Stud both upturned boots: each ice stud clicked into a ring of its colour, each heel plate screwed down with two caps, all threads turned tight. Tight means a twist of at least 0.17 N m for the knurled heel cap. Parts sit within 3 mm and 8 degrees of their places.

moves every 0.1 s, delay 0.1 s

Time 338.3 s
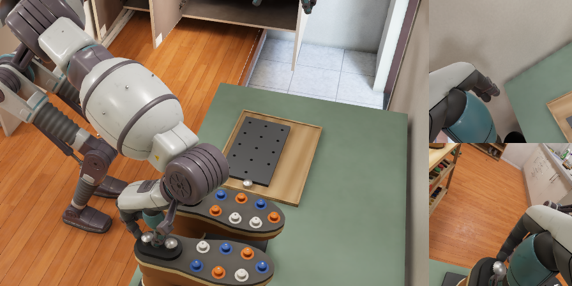C543 R465716410500600500408500539013t522534653i523579655m509556578e416631479 L548679576499600500404499528119t522514652i530370654m506370654e521659694

R500497500499448500500t500498499e472467512
R500497500499447500500t500499499
R499498500499447500500t500500499m500500502e447482498
R500499499499447500500t500501500i499501500m500499507
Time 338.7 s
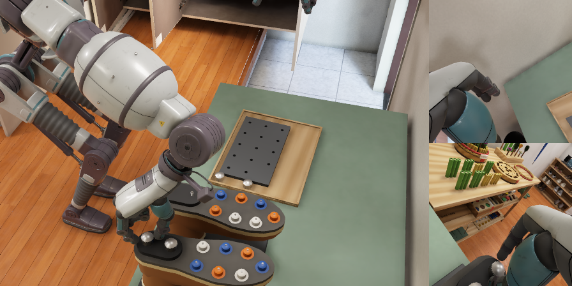C543 R465715410499600500406500466017t522532652i524582655m509556578e400620482 L548679576499600500404499528119t522514652i530370654m506370654e521659694

R500500498499446499500m500498509
R501499499499446499500t500500501i499501500m500498509
R501500500499447499500i500501500
R501500500499447499500m500500503e433516490
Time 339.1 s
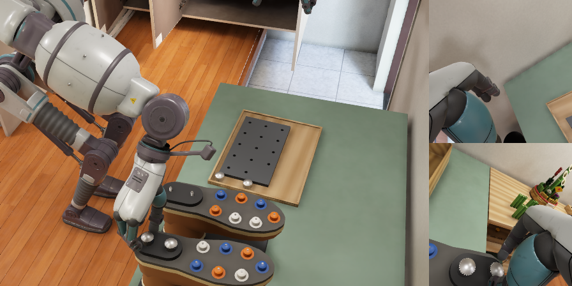C543 R465714409499600500457500410016t522532653i523583655m509554588e375620479 L548679576499600500404499528119t522514652i530370654m506370654e521659694

R501501500500448499500m500500503
R501500500500449499500e441529490
R501501500500454499500m500501503
R502500500499459498500
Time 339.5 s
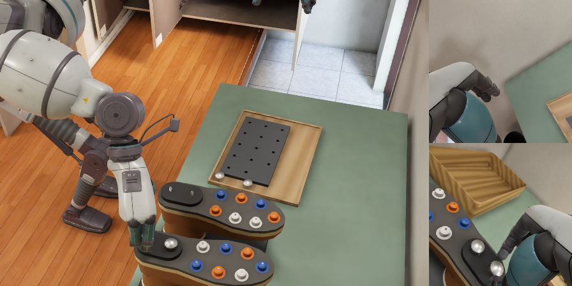C543 R465715409499600500529501404016t522532653i523584655m509553591e351631475 L548679576499600500404499528119t522514652i530370654m506370654e521659694

R502500500500462498500
R501500499500463499500
R501500499500464499500
R502500500500465500500
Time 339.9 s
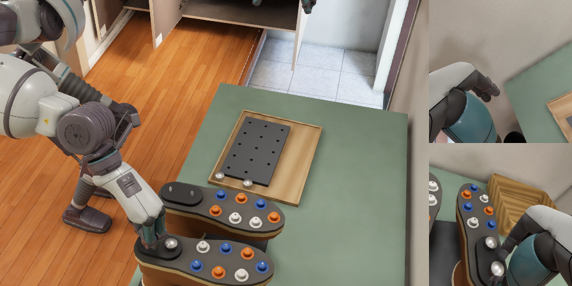C543 R465715409500600500575500434017t521532653i523584655m509554593e340648471 L548679576499600500404499528119t522514652i530370654m506370654e521659694

R502500500500464500500
R501500500501464500500
R501501500501465500500
R501501500500467500500
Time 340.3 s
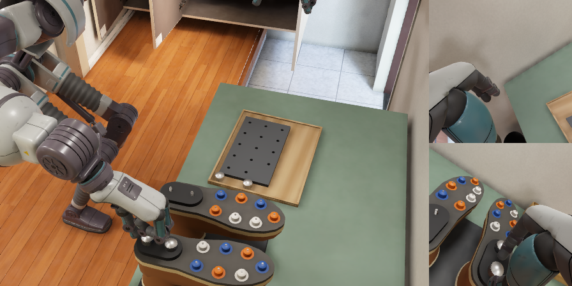C543 R466714409500600500598500480017t522532653i523584655m509555593e341667464 L548679576499600500404499528119t522514652i530370654m506370654e521659694

R501500500500469500500
R500500501500471501500
R499501501501472501500
R499503500501472502500
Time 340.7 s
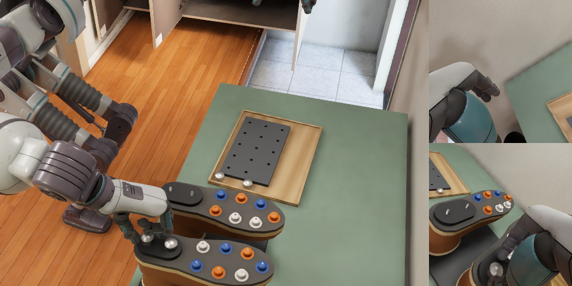C543 R466714410501600499597499525017t522532653i523584655m509555593e353687459 L548679576499600500404499528119t522514652i530370654m506370654e521659694

R499503500500472502500
R500503501500473502500
R500500502500477502500
R500500502500482502500
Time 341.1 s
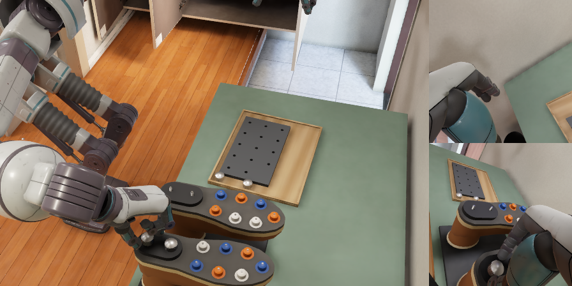C543 R466715409502600500580498560017t522532653i523584655m509555593e373704457 L548679576499600500404499528119t522514652i530370654m506370654e521659694

R499500501499485502500
R499501501500486502500
R500501500500486502500
R501501500500485501500e516490500
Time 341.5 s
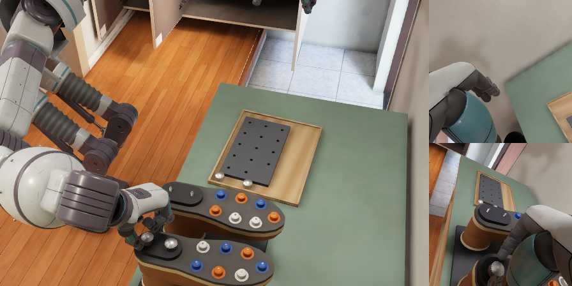C543 R466715410501600500564499577017t522532653i523584655m509555593e384705458 L548679576499600500404499528119t522514652i530370654m506370654e521659694

R501500501499485501500e507479498
R499499501499487501500e501476498
R499499501500489500500e499477499
R499500500500490500500e500478499
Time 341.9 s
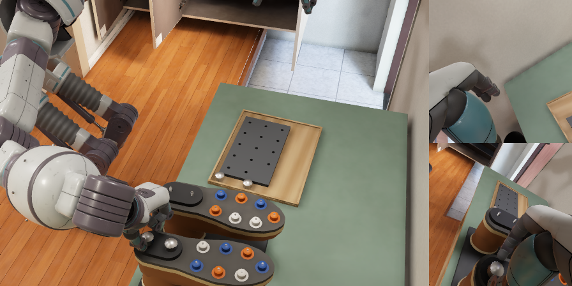C543 R467715410500600500547500588017t521532653i523584655m509555593e385696457 L548679576499600500404499528119t522514652i530370654m506370654e521659694

R499501499500490500500e502477499
R500501500500490501500e504477500
R500501500500490501500e504477501
R500501501500490500500e504478501 Le500501500
